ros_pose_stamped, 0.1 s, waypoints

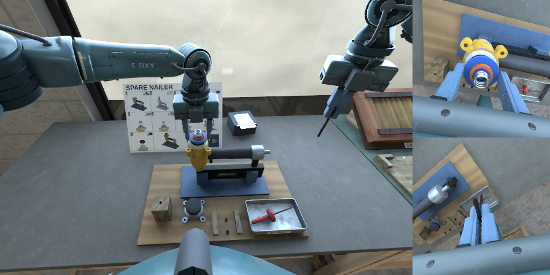R 451 -327 353, 0 1 -100, -39 -92 -1, 4. L 499 -1 254, 0 -2 -100, -1 -100 2, 51. Base. Head -3 42. Camera 113 -4 594, 74 -4 -67, -5 -100 0
right_pose: {position: {x: 0.4514, y: -0.3265, z: 0.3533}, orientation: {x: -0.980, y: 0.199, z: 0.002, w: 0.003}}
right_gripper: {position: 0.0043}
left_pose: {position: {x: 0.4992, y: -0.0007, z: 0.2540}, orientation: {x: 1.000, y: -0.007, z: 0.001, w: 0.009}}
left_gripper: {position: 0.0514}
base: {forward: 0.0000, left: 0.0000, turn_left: 0.000}
head: {pan: -0.052, tilt: 0.739}

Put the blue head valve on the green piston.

right_pose: {position: {x: 0.4513, y: -0.3264, z: 0.3529}, orientation: {x: -0.980, y: 0.199, z: 0.002, w: 0.003}}
right_gripper: {position: 0.0004}
left_pose: {position: {x: 0.4998, y: 0.0002, z: 0.2445}, orientation: {x: 1.000, y: -0.002, z: 0.003, w: 0.005}}
left_gripper: {position: 0.0475}
base: {forward: -0.0001, left: 0.0000, turn_left: 0.000}
head: {pan: -0.056, tilt: 0.739}
